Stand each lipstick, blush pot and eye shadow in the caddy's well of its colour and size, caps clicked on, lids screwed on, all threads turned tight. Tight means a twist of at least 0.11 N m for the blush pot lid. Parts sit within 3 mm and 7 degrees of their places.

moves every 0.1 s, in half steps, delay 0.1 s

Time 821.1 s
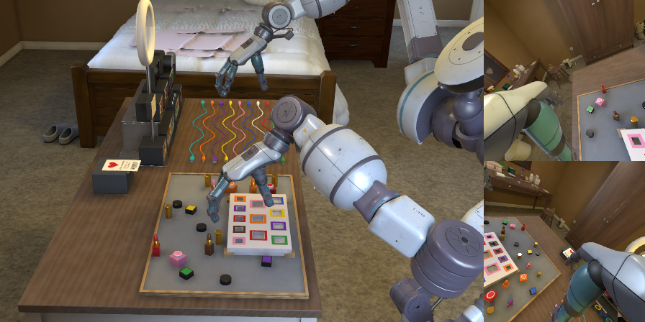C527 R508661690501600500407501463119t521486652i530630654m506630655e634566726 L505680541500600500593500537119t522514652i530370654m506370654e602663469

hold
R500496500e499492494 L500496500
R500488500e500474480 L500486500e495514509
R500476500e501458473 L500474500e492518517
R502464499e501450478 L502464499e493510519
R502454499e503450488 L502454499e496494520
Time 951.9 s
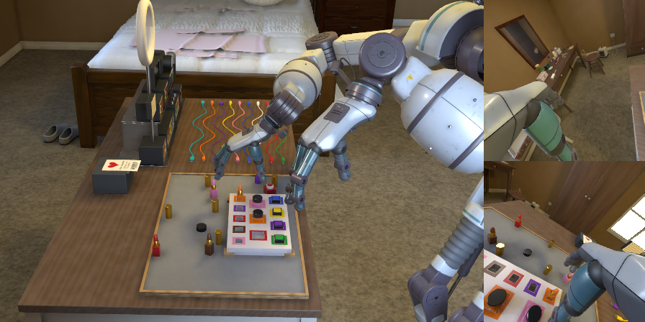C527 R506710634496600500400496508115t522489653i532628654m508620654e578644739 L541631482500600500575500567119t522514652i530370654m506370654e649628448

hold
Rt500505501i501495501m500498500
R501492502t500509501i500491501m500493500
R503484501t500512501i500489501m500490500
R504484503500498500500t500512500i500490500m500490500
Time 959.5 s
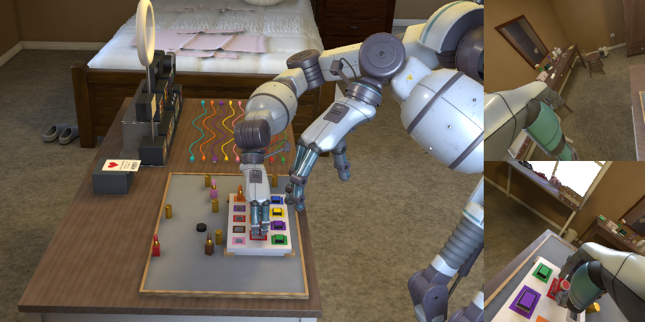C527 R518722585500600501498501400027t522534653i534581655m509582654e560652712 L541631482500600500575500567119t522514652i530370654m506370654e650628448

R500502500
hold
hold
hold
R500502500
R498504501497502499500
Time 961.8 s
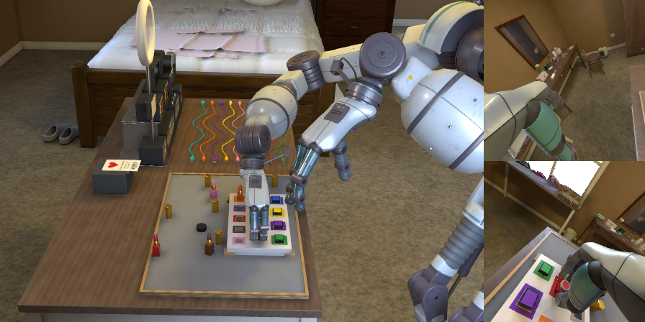C527 R518726585501600500496500400030t522533653i534583655m509583654e560653712 L541631482500600500575500567119t522514652i530370654m506370654e649628448

R498502501t500492500i500509500m500508500
R496490502500498500500t500491500i499510499m500506500
R493476503500496500500t500495500i499505499m500501500
R479464508500488500500m500499500
R465464514500480500500t500502500i500497500
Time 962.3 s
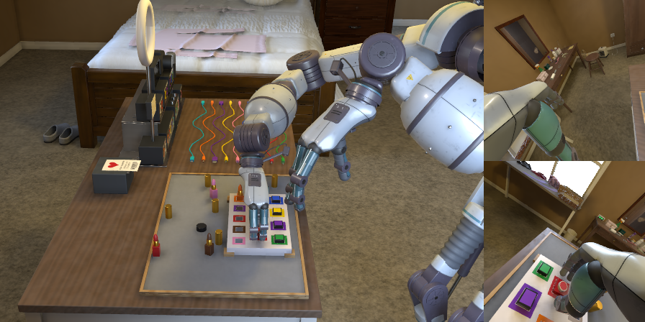C527 R517724585501600500498500400045t522525653i533592654m509590654e560653713 L541631482500600500575500567119t522514652i530370654m506370654e649628448

R448476520500472500500
R436492523502466499500
R432500525502462499500
R431498523500460500500
R430500526501462502500e473494442
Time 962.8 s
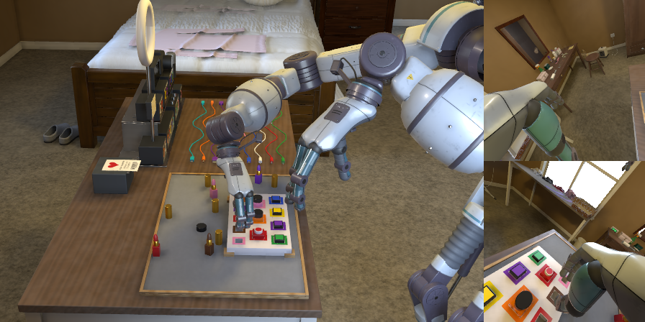C527 R504719590501600500524500403041t522527653i533589654m509589654e556652706 L541631482500600500575500567119t522514652i530370654m506370654e649628448

R433500527503462501500e470490437
R432500525503462501500e469488429
R434504524503462501500
R438504523503466501500
R448512520503470501500
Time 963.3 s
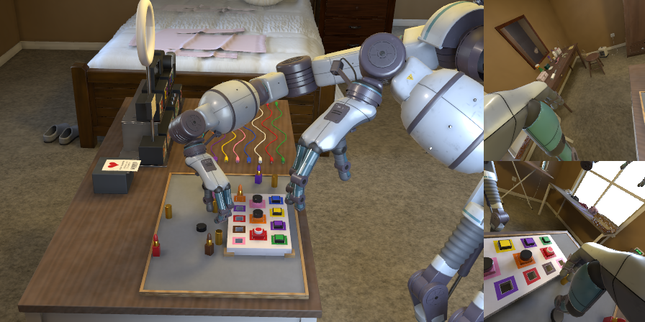C527 R486719597501600500556499417041t522527653i533589654m509589654e549650689 L541631482500600500575500567119t522514652i530370654m506370654e649628448

R463526515503478501500
R477536508503488501500
R489534505504494503500
R496522502
R500512500
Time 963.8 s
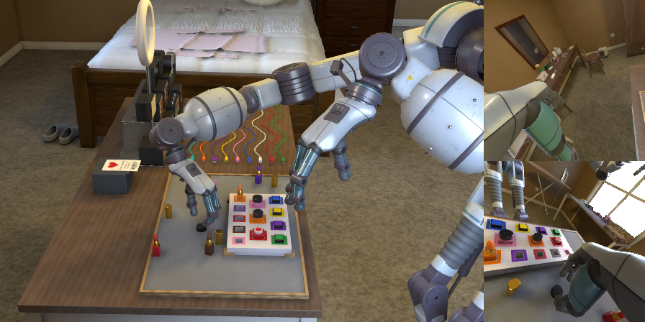C527 R477725601501600500570499429041t522527653i533589654m509589654e546651674 L541631482500600500575500567119t522514652i530370654m506370654e649628448

R500506500
hold
hold
hold
R501510502
R501518502
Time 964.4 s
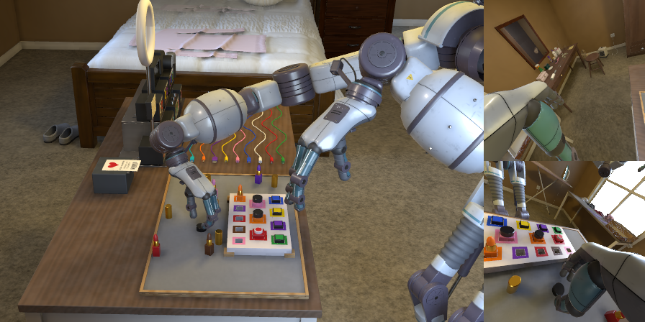C527 R477727601500600501570501429041t522527653i533589654m509589654e546651674 L541631482500600500575500567119t522514652i530370654m506370654e649628448

R503524501
R500522500m500499500
R500518500t499504500i500496500m500495500
R499512498
Rm500495500
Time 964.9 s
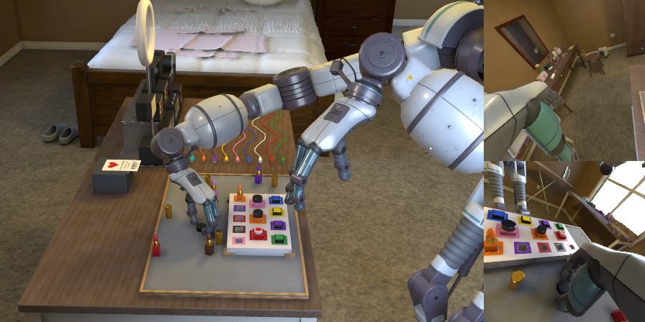C527 R477732601500600501570501429038t521528653i533587654m509586654e546654672 L541631482500600500575500567119t522514652i530370654m506370654e649628448

R502504499t500504500i500497500m500495500
Ri500497500m500495500
R500504500t500504500i500497500m500495500
Rt500505500i500497500m500495500
Rt500505500i500497500m500495500
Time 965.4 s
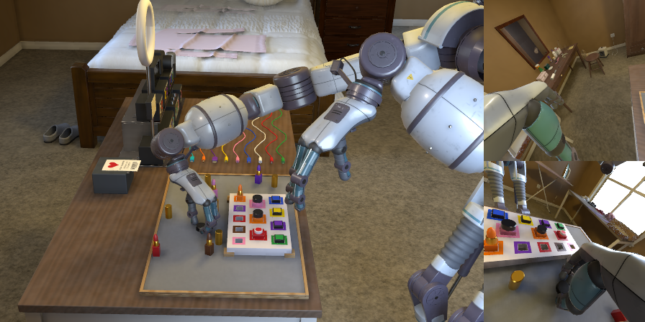C527 R477732601499600501570501429029t521531653i533582654m509578654e546654672 L541631482500600500575500567119t522514652i530370654m506370654e649628448

Rt500506500i500497500m500495500
Rt500502500i500497501m499500500
Ri500497501m500501500
R502504499499500498500i500496500
R504492498499498498500i500494500
R509476496499494498500t500504499i500498499m500499499e496484511
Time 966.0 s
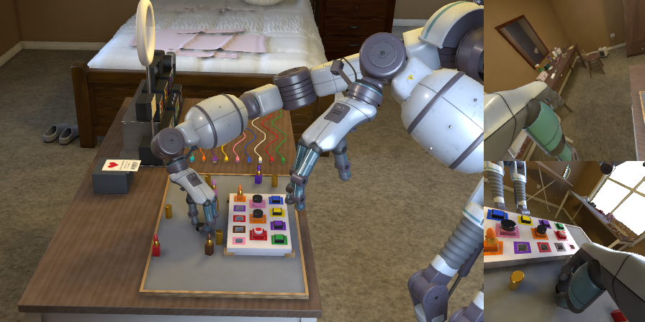C527 R477732601500600501570501429025t521532654i533577655m509577655e546654672 L541631482500600500575500567119t522514652i530370654m506370654e649628448

R518448492500486500500t501510498i500497499m500496499e493472519
R530428488500478500500t501514497i499496498m499495498e493470519
R542434485500470500500i499495498m499495498e494476511
R549452482499466498500t501513497i499493498m499494498
R550478479501464497500t502514497
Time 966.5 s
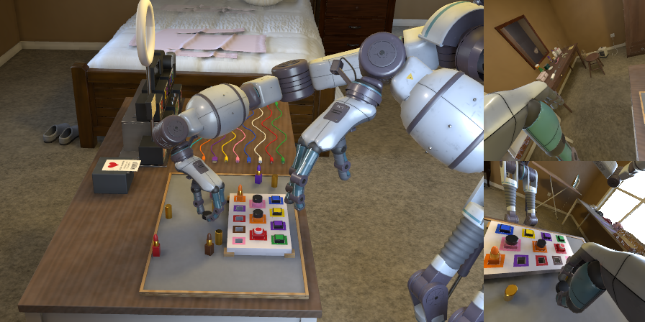C527 R483719599499600501580501440021t521534653i534576655m509576654e545648676 L541631482500600500575500567119t522514652i530370654m506370654e649628448

R548494480501464497500i499492498m500493498
R548502480499464498500t502515496m500493497
R549500482499464498500
R551500481502462499500
R551500481502462499500e497496484
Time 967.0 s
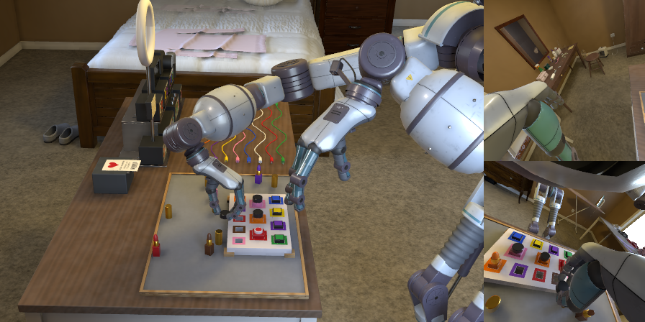C527 R496717593500600500595500469020t521535653i534576655m509575654e545648675 L541631482500600500575500567119t522514652i530370654m506370654e649628448

R549502482501464497500e498496486
R547500482499466498500e496498486
R549502482500464500500
R546498481500464500500
R542498482501468497500e494486483
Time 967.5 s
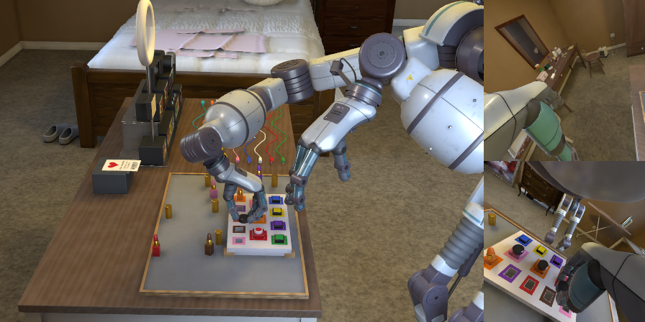C527 R509717588499600500600501503020t521535653i534576655m509575654e544648672 L541632482500600500575500567119t522514652i530370654m506370654e649628448

R537502485502474499500e491476485
R524508491502482499500e493482490
R515516495499490498500
R506516499499496498500
R502514499
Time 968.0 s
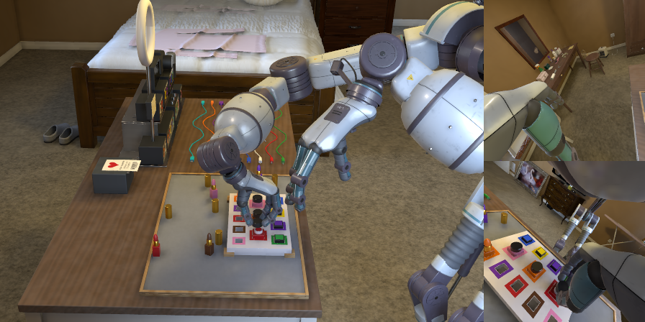C527 R518718585500600501597500524020t521535653i534576655m509575654e543645669 L541632482500600500575500567119t522514652i530370654m506370654e649628448

R500510500
R500506500
hold
hold
hold
R504502498t502516496i498491497m500493497
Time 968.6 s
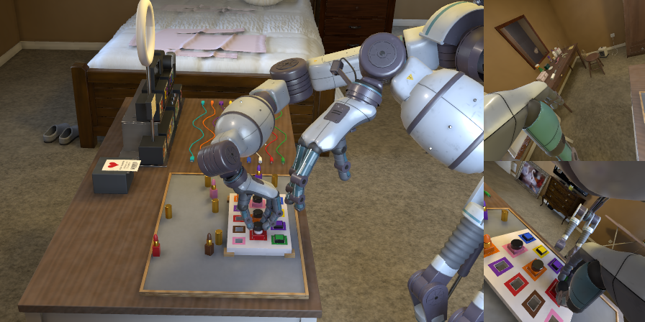C527 R518720585500600501597500524020t521535653i534576655m509575654e543646668 L541631482500600500575500567119t522514652i530370654m506370654e649628448

R505504497
R504508498
R500510500t503517496
R501510502
R500508500
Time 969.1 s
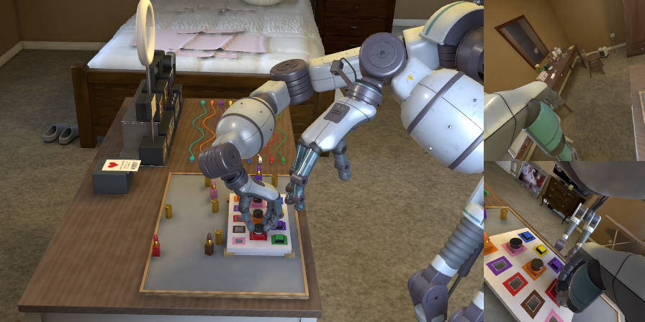C527 R518722585500600501597500524020t521535653i533576655m509575654e543647668 L541631482500600500575500567119t522514652i530370654m506370654e649628448

R500504500500510500500
R500504500500522500500
R500504500500538500500
R501504502500550500500e510506540
R501504502500558500500
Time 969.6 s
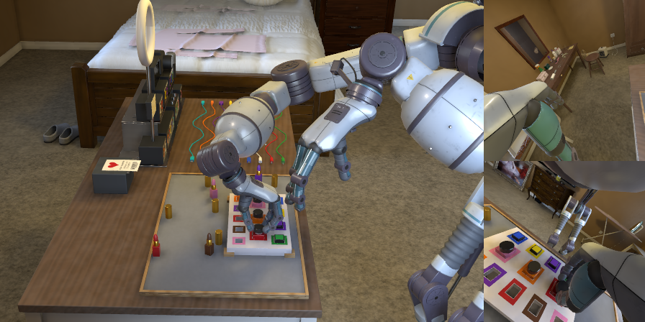C527 R518722585500600501600500504020t522535653i533576655m509575654e544648671 L541631482500600500575500567119t522514652i530370654m506370654e649628448

R498504501500564500500
R501504502498566501500
R499502503497566499500e517506569
R499504503497566499500
R499504503498566501500
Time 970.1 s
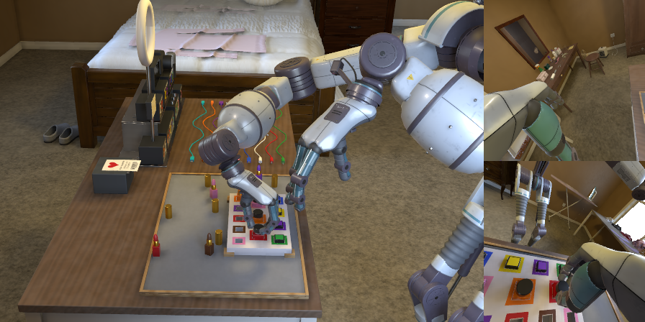C527 R518723585500600501586501449020t521535653i533576654m509575654e548650685 L541631482500600500575500567119t522514652i530370654m506370654e650628448

R499504503498566501500
R499504503497564499500e523498564
R499504503497548499500
R499504503498532501500
R501504502500524500500
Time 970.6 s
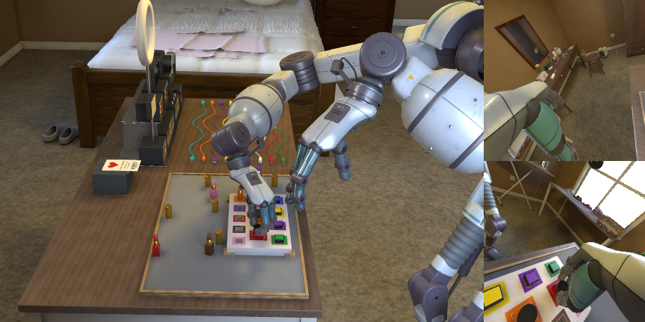C527 R518723585500600501550501414020t521535653i533576655m509575654e553650700 L541631482500600500575500567119t522514652i530370654m506370654e649628448

R501504502500522500500
R499504503500522500500
R501504502498524501500
R501504502498540501500
R501504502500556500500
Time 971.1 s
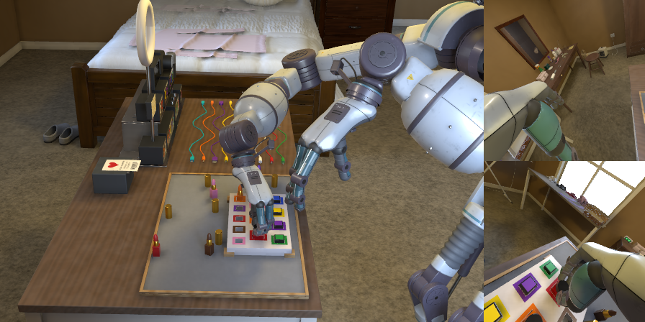C527 R518723585500600501530501405020t521535653i533576655m509575654e556650706 L541631482500600500575500567119t522514652i530370654m506370654e649628448

R501504502500564500500e517484541
R501504502498562501500
R501504502498548501500
R501504502500532500500
R501504502500524500500
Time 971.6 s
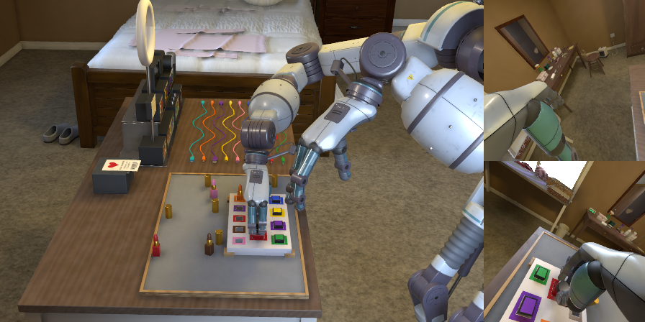C527 R518723585500600501481501402020t521535653i534576655m509576654e559647714 L541631482500600500575500567119t522514652i530370654m506370654e650628448

R501504502500522500500
R503504501500522500500
R503504501501524502500
R503504501501538502500
R503504501500554500500
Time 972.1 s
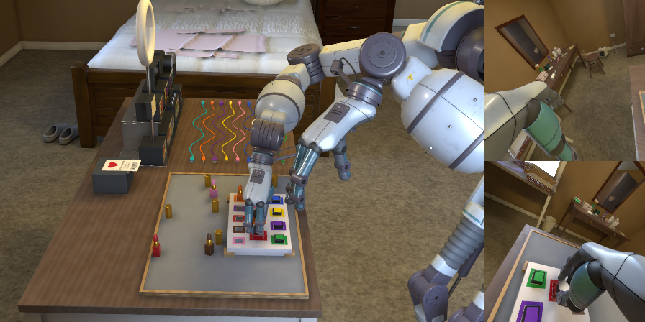C527 R518723585500600501460501408020t521535653i534576655m509576654e561649716 L541631482500600500575500567119t522514652i530370654m506370654e650628448

R503506501500562500500e509528496
R503504501501566502500
R503504501501566502500
R502506499501566502500
R502506499503566501500e496540458
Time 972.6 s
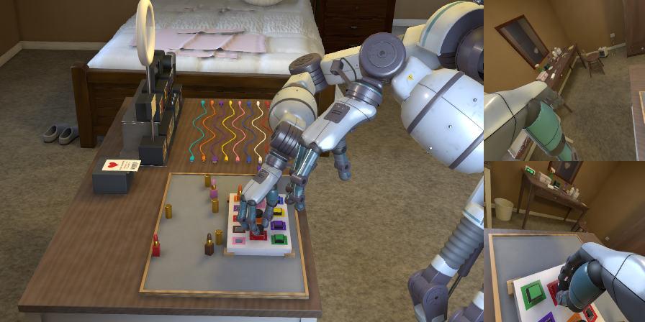C527 R518723585500600500417500444020t521535653i534576655m509576654e563656714 L541631482500600500575500567119t522514652i530370654m506370654e650628448

R502504499503566501500
R502504499503562501500
R504506498501558502500e491536449
R502504499501546502500
R502504499502532499500t502513497i499492498m500494498
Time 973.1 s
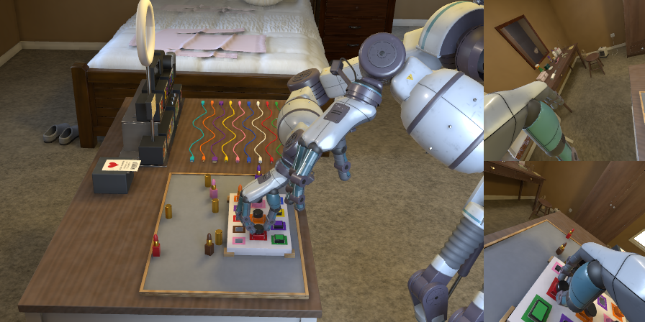C527 R518723585500600499400500496020t521535653i534576655m509576654e562666702 L541631482500600500575500567119t522514652i530370654m506370654e649628448

R502502499502518499500t501505499i499497499m500497499
R502500499t500499500i500501500m500501500
hold
R502498499t500499500i500501500m500501500
R502498499502486499500i500501500
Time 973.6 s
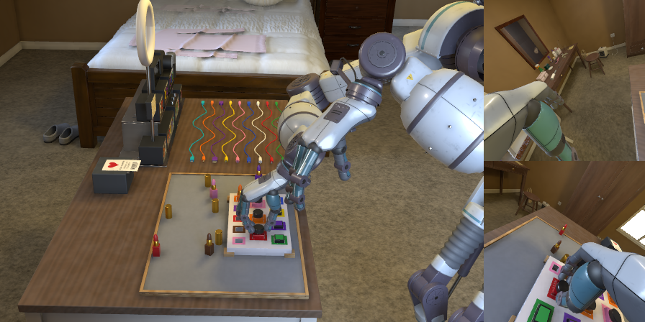C527 R518722585500600500400500507024t521533653i534578655m509578655e561669698 L541631482500600500575500567119t522514652i530370654m506370654e649628448

R502500499500468500500t500497500i500502500m500502500
R500500500500446500500t501494500i500508500m500508500e507464552
R499500503500426500500t501491500i500512500m500513500
R499498503499412498500m500513500
R500500500500508500500t500497500m500506500e499504494 L500500500
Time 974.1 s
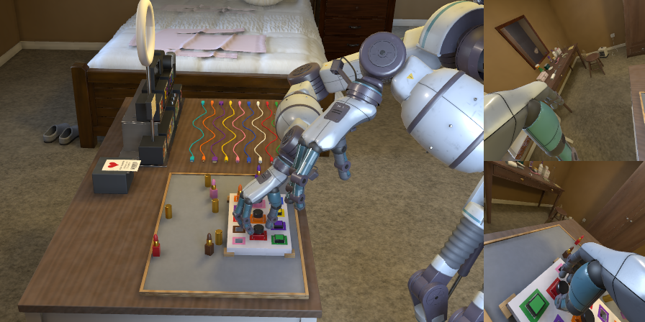C527 R518722585500600502407500463040t522526653i534587655m509587655e562662706 L541631482500600500575500567119t522514652i530370654m506370654e650628448

Ri500501500m500501500
Rt500501500
hold
hold
R501500506497500499500
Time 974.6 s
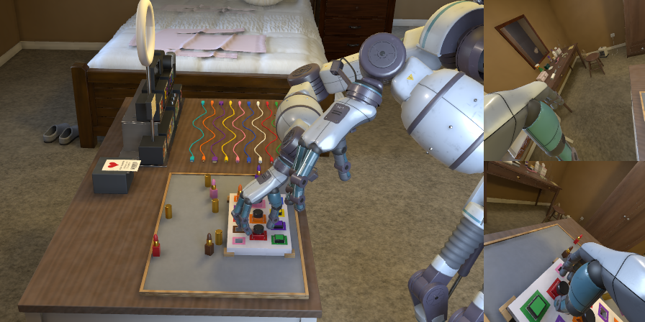C527 R518722584500600502403500474045t522525653i534590655m509591655e562663705 L541631481500600500575500567119t522514652i530370654m506370654e650628448

R501502506497496499500
R500502504497484499500
R500502500497470499500
R500500500500450500500
R501500502500432500500e501458539
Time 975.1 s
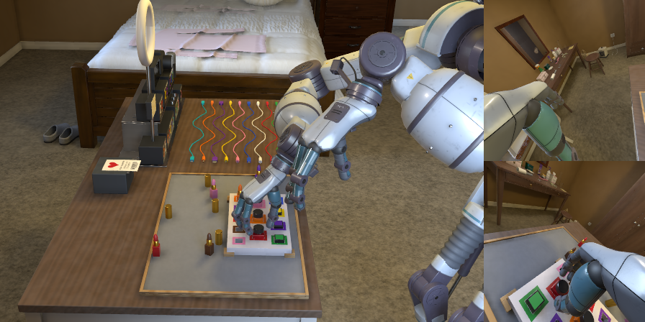C527 R518722585500600500409500459044t522525653i534590655m509591655e563661709 L541631482500600500575500567119t522514652i530370654m506370654e650628448

R499500503499424498500
R498498501497422499500
R497498499497426499500
R498498501497432499500e482448504
R498498501499434498500
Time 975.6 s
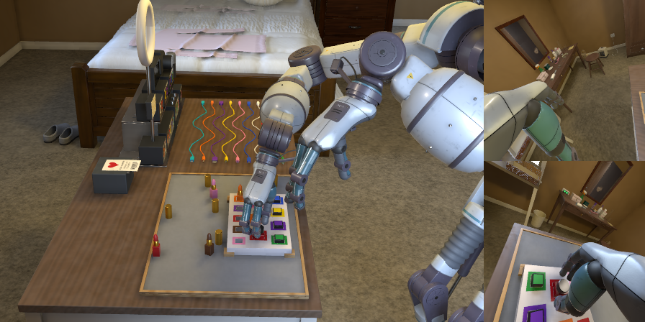C527 R519723585500600501454501411044t522525653i534590655m509591655e562650717 L541631482500600500575500567119t522514652i530370654m506370654e649628448

R496498502499436498500
R498500501499436498500
R497498499499434498500
R499498498499430498500
R501500497499426498500e477510447
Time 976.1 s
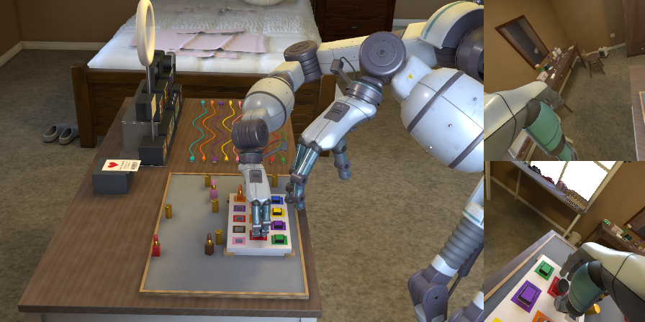C527 R518722586499600501512501401044t522525653i534590655m509591655e557645712 L541631482500600500575500567119t522514652i530370654m506370654e649628448

R501500497499420498500
R498498496501414497500
R501502497502410499500e465506411
R501500497502408499500
R499498498502408499500
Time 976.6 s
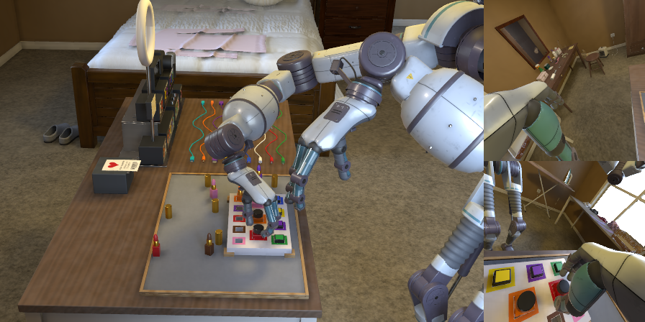C527 R518723586500600499582500443044t522525653i534590655m509591655e549648691 L541631482500600500575500567119t522514652i530370654m506370654e649628448

R499498498502410499500t500501500i500498500m500499500e471490405
R499498498503414501500t500505500i500495500m500496500
R499498498504418500500i500494500m500495500
R502500499504432500500t500505500i500494500m500495500e485486436
R501500497503450501500t500505500i500494500m500495500
